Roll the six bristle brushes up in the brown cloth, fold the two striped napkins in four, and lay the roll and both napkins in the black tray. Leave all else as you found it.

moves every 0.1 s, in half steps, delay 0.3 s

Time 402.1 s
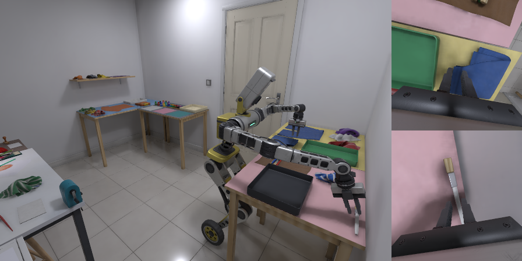C520 R673658412532591473570458443023e590601458 L694639594500600500424500565021e667600659

R507516492
R507522495
R507522495
R508520493
R507520495
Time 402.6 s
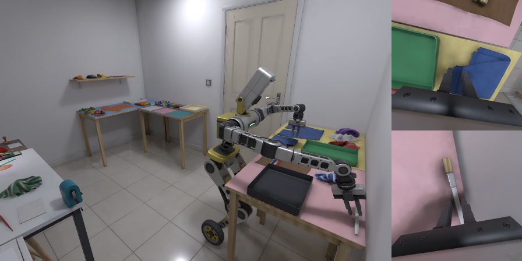C520 R674660411532591473570458443023e593603460 L694639594500600500424500565021e667600659

R504512497
hold
hold
R501506498500500500497
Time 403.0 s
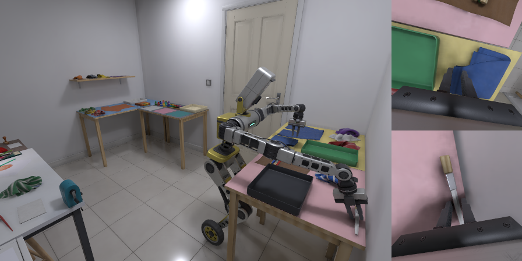C520 R675664410532591473570458443023e598606465 L693639594500600500424500565021e667600659

hold
R501506498498500499497
hold
R501504498500500500497
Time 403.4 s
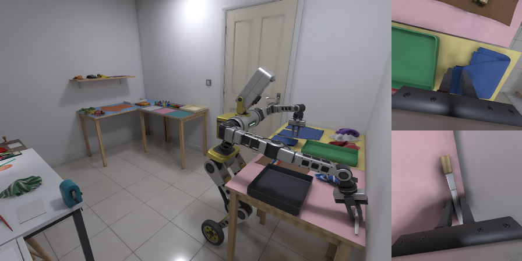C520 R675664410532591474571458443020e599606465 L693639594500600500424500565021e667600659

hold
R502502501500500500497
hold
R500502500500500500497
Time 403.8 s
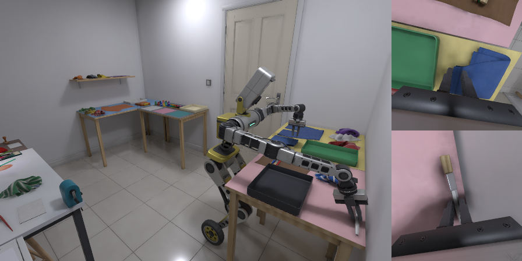C520 R675665410532591473571458443014e599606465 L694639594500600500424500565021e667600659

hold
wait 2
R496490503
R494478506503500504500
R492468507
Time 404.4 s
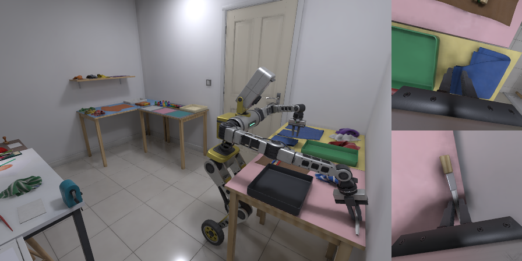C520 R675665410532591473571458443013e598606465 L694639594500600500424500565021e667600659

R490468513503500504500
R483468518504500505500
R481464526506500506500
R477462533506502506500
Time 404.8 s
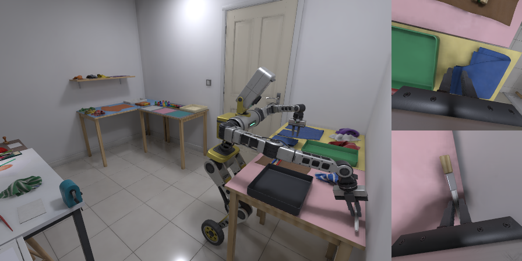C520 R674659412530592475571461442013e594602461 L694639594500600500424500565021e667600659

R475462541506502506500
R472468546506500506500
R469476551506500506500e463472479
R470486557504500505500e466472483
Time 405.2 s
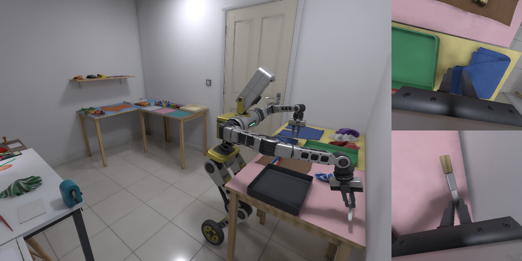C520 R669651419526594478572466440013e586595455 L694639594500600500424500565021e667600659

R472492562503500504500
R473496572503500504500
R474496579504500505500
R474496586
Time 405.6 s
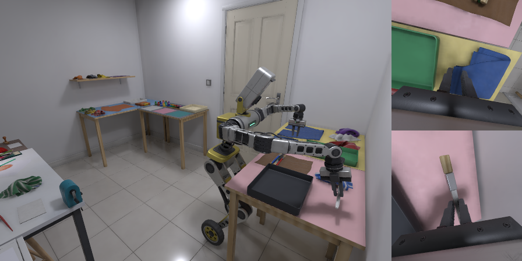C520 R662647432523595481573470439013e578590451 L694639594500600500424500565021e667600659

R477496595503502502500
R476498599505502503500
R477498602504500505500
R478496605503500504500
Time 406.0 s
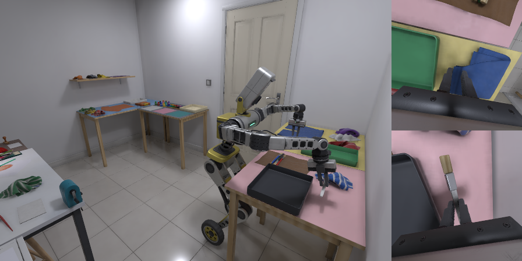C520 R656646451521596482573473438013e574586450 L694639594500600500424500565021e667600659

R480498606503500502500
R482500602504500505500
R485498600
R485498595503502502500e536486522
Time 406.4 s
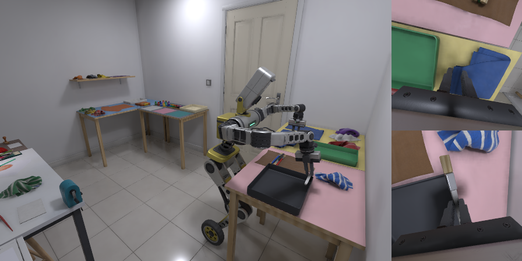C520 R651646474519597484574476437013e576584451 L694639594500600500424500565021e667600659

R486500591503502502500e538484526
R488502590503500504500
R490502591
R491504594502500501500
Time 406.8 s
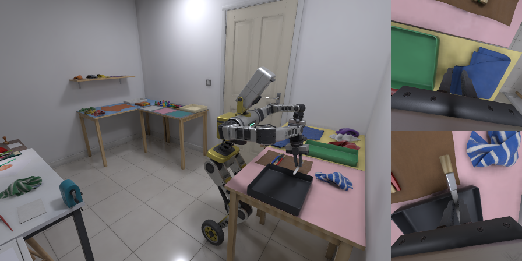C520 R648645495517598486574478436013e585581456 L694639593500600500424500565021e667600659

R492506596502500501500
R493508597
R494508596502500501500
R496510592503500502500
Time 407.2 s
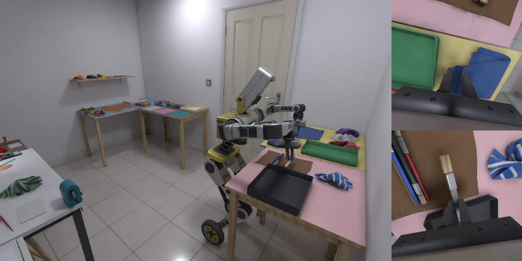C520 R646646516515598487574480436013e596580465 L694639594500600500424500565021e667600659

R497512583
R498512572
R498512561502500501500
R499512543
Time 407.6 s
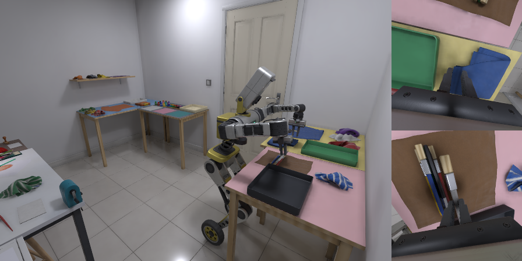C520 R645648536514598488574482436013e607581478 L694639594500600500424500565021e667600659

R500512525
R500514512
R500516504
R500518500
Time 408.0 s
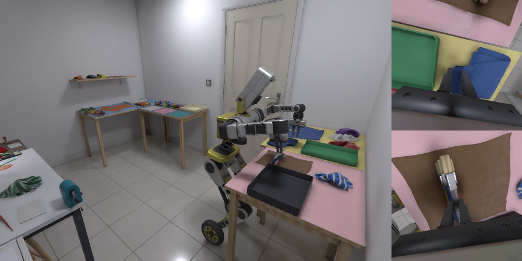C520 R645651546513598489574482435013e612582486 L694639594500600500424500565021e667600659

R500518500
R500510500
hold
hold
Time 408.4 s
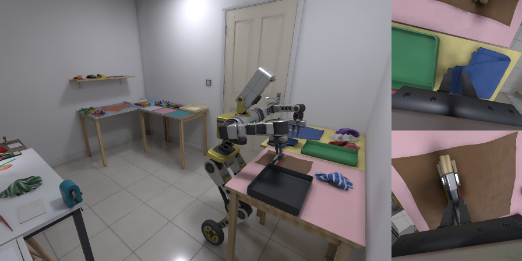C520 R645655547513598489574482436013e613584487 L694639594500600500424500565021e667600659

R501508498
R501514498
R500510500
hold
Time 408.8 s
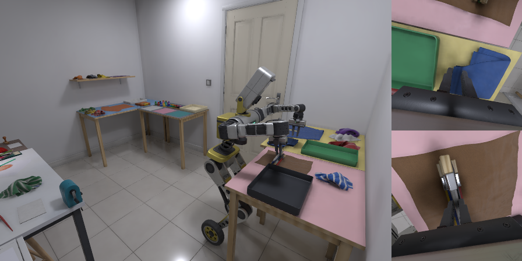C520 R645656546514598489574482436013e613585487 L694639594500600500424500565021e667600659

hold
R500500500500500500510
hold
hold
hold
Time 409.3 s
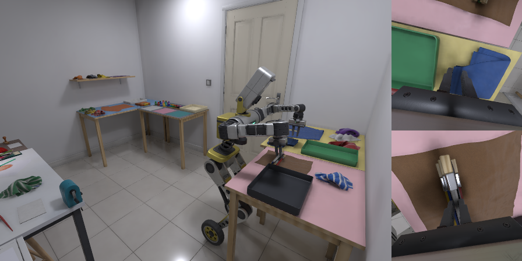C520 R645657546514598489574482436013e613585487 L694639594500600500424500565021e667600659

hold
hold
R500482500 L499500497
R500464500 L496500495
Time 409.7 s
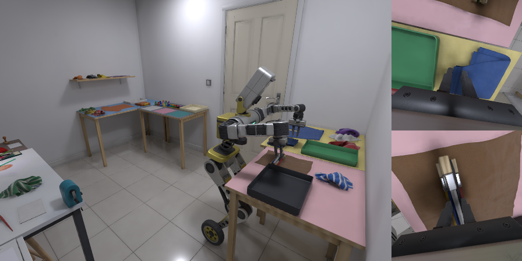C520 R645657546514598489574482436023e613585487 L694639594500600500424500565021e667600659

R500462500 L492500491
R498470499502500501503 L491500488500500500503
R495480497503502504500 L487502486500504500500
R491488495504506505504 L482502483500506500506
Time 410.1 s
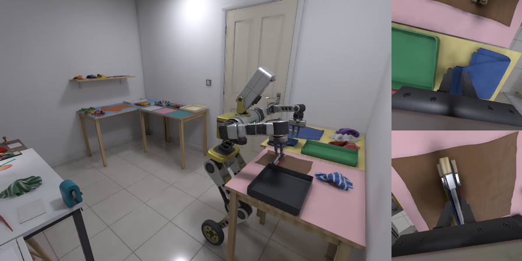C520 R645652546514598489574482435023e612583487 L693639593500600500424500565021e668600658

R485494489504508505500 L475504475500508500500
R479494481506508506504 L469506469500508500504
R471494474506508506500 L463508463500508500500
R464496470506508506504 L459510459500508500503
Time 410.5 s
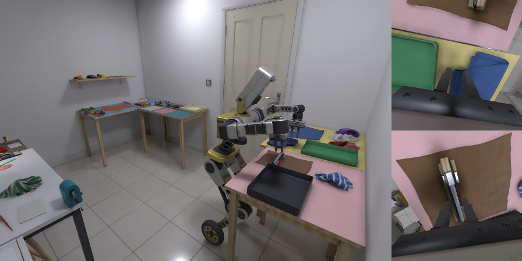C520 R643648546511599491573486433029e610582484 L690639589500600500426500567029e670598656

R460498466506506506500 L453512453499508502500
R454498460503506506503 L448514450499506502504
R448498454503508506500e457494450 L442516444500506500500e539468446
R445498451506508506504e448494445 L438518440500508500504e542460430
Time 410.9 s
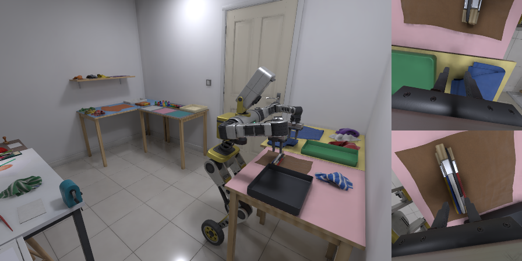C520 R636647540507600495569492428037e605582475 L681641581500600500431500572036e675596651

R440498448506508506500 L433516435500508500500e545462415
R442498449504508505500 L433518435499508502500e542470404
R463500468503504504500 L458512460e524482438
R487500490 L486504488
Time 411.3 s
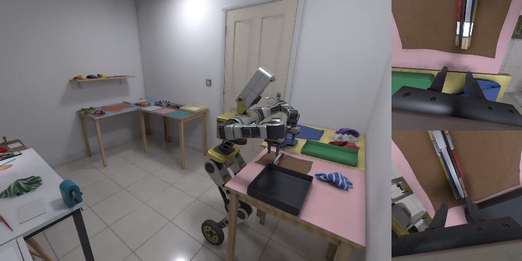C520 R625647529502600499565498424044e593582463 L668645568500600500435500576044e685588635

hold
hold
hold
hold
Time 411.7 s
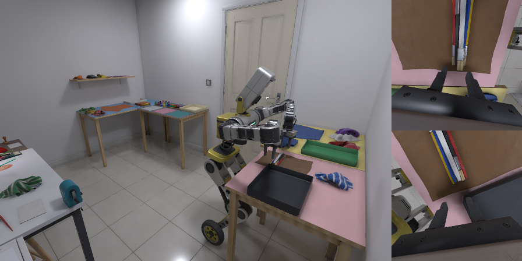C520 R618647524500600500563500423044e588582459 L660647561500600500437500577044e688585627

B496500505
B486500519
B474499537
L498498503 B466498548
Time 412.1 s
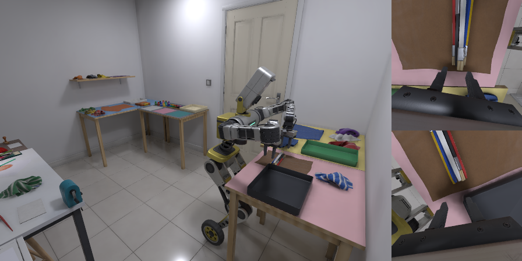C520 R618647524500600500563500423044e588582459 L660647561500600500437500577044e687586628

B465499549
B472499539
B484500522
hold
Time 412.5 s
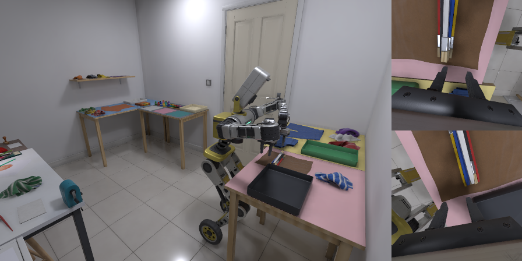C520 R613646537500600500572500431044e592582470 L651647578500600500428500570044e668586651

hold
hold
hold
L500500500
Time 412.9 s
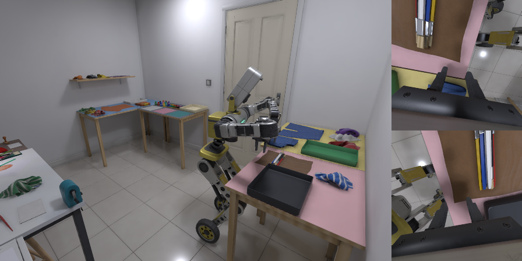C520 R611647543500600500576500435044e593582474 L646647587500600500424500565044e662586657

hold
hold
R500504500500500500496 L499504497500500500496
R502522501 L492522482
R503542499500500500496 L486540467500500500496
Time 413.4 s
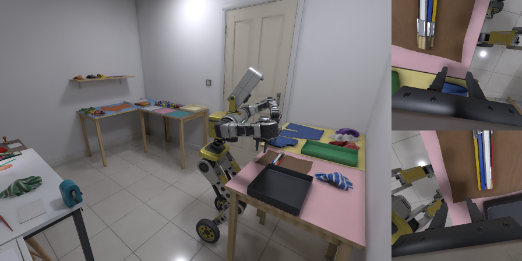C520 R611647543500600500576500435044e593582473 L646647586500600500424500565044e662586657

R504550497 L484546463
R504546500500500500496 L485544469500500500496
R503538502 L489538475
R502532501 L494532483
